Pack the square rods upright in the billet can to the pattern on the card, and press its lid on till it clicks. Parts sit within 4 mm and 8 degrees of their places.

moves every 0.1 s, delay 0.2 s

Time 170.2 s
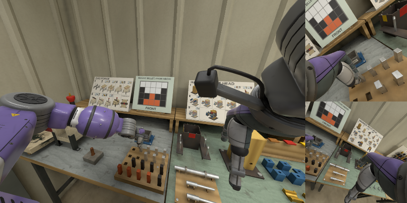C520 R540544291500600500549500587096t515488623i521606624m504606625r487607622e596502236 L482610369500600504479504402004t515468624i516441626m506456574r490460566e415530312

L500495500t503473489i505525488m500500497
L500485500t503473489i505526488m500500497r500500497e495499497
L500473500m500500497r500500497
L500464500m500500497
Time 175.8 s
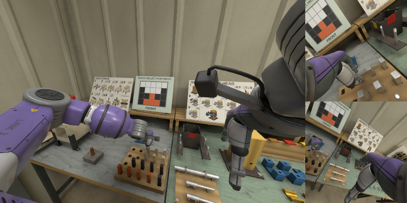C520 R540544291500600500549500587096t515488623i521606624m504606625r487607622e596502236 L494610366501600504477504403007t515469624i516437625m506457574r490460566e425529316

Lt500497500i500504500
Lt500497500i500499500
Lt500495499i501506498
L500498500t502485495i503517494m500500497r500500497
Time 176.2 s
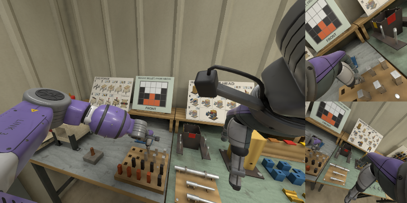C520 R540544291500600500549500587096t515488623i521606624m504606625r487607622e596502236 L494610366501600504477504403004t515467624i515439626m506457574r490460566e425529316

L500490500t503476490i505526488
L500479500t503475489i505526488m500500497r500500497e493493496
L500467500t503474489i505526488m500500497r500500497e490490494
L499461503m500500497
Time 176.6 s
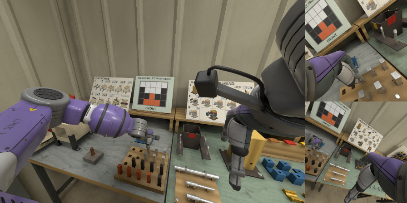C520 R540544291500600500549500587096t515488623i521606624m504606625r487607622e596502235 L494606366501600504477504403001t515466624i516442625m506457571r490460563e424527315

L497459515502499501500m500500497r500500497
L494465529503499503500m500500497r500499497
L490480542504499504500
L488493551504499503500m500500497r500499497
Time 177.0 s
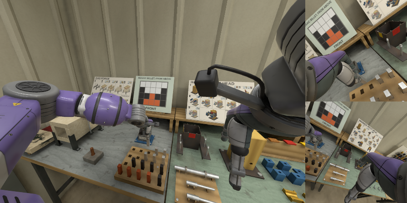C520 R540543291500600500549500587096t515488623i521606624m504606625r487607622e596502236 L493591372499600507478506403002t515466624i516442625m506456568r490459559e422521313

L486500555504499503500
L487500553505499504500m500500497r500499498
L490502541505499504500
L493503528505499503500
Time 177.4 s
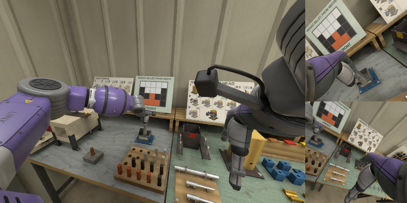C520 R540543291500600500549500587096t515488623i521606624m504606625r487607622e596502235 L487589393494599512479510403002t515466624i516442625m507456565r490458557e430522316

L496503514m500499499r500499499
hold
L500500500
hold
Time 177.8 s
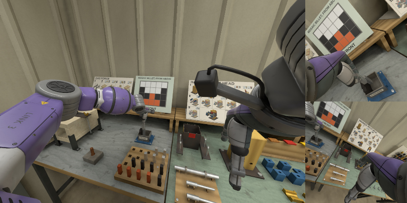C520 R540543291500600500549500587096t515488623i521606624m504606625r487607622e596502235 L485590401491598516479514403002t515466624i516442625m507455563r490457555e433523318

L500503500501499500500
L500516501501498500500
L500529501501498501500
L499535501
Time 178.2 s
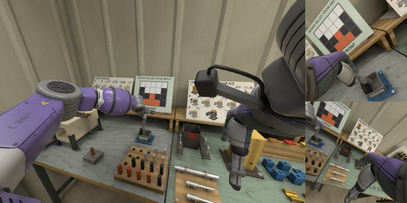C520 R540543291500600500549500587096t515488623i521606624m504606625r487607622e596502236 L485592401491598517481515403002t515466624i516442625m507455563r490457555e434524318

L497532501501499500500
L495525501501499500500
L497518500502500502500
L504511499502500507500
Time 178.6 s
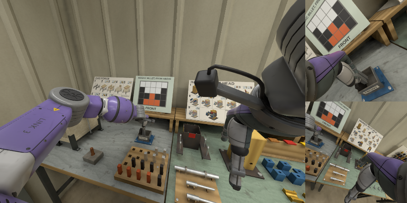C520 R540544291500600500549500587096t515488623i521606624m504606625r487607622e596502235 L484605401490598517482515403002t515466624i516442625m507455563r490457555e436530320

L511506500502499510500
L511503507498499508500
L505502513494500503500t502481493i503518493
L499501511493500497500t501494498i501506498
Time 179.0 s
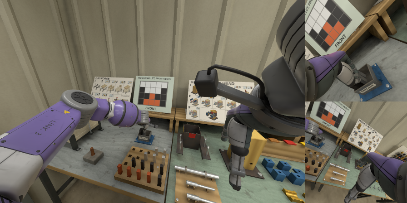C520 R540544291500600500549500587096t515488623i521606624m504606625r487607622e596502236 L486609402480596518481514403002t515466624i516442625m507455563r490457555e444532321

L496501505496500494500t500501500i500499500
L496501502498500495500t500502500i500499500
Lt500502500i500499500
Lt500502500i500498500
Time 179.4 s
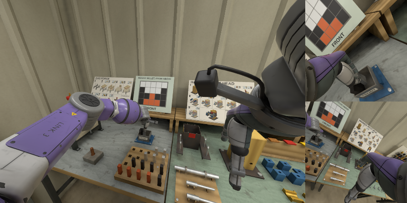C520 R540543291500600500549500587096t515488623i521606624m504606625r487607622e596502236 L486609405485598511482508402005t515468624i516440625m507455563r490457555e446534322

Lt500502500
Li499498500
hold
Li500499500
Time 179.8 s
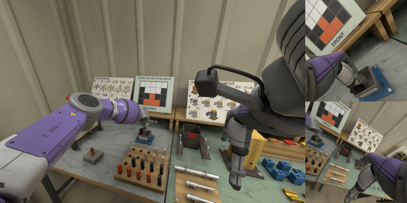C520 R540544291500600500549500587096t515488623i521606624m504606625r487607622e596502235 L486609405485598511482508402008t515470624i516438625m507455563r490457555e445534322

L500494500
L500485500
L498481489500501499500t500502500i499497500m500500502r500502504
L495482471499501498500m500501507r500503506e466484492
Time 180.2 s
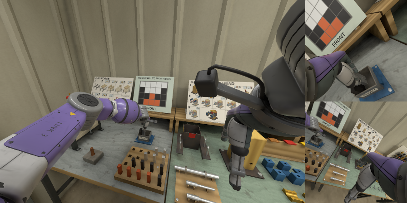C520 R540544291500600500549500587096t515488623i521606624m504606625r487607622e596502235 L486607405485598511482508402009t515470624i516437625m507455563r490457555e445532321

L492488456498501497500t500502500m500500505r500503507
L491494448498501496500i500499500m500500503r500501506
L490500444498501496500m500502504r500500505
R500500500 L490501443497501497500m500502504
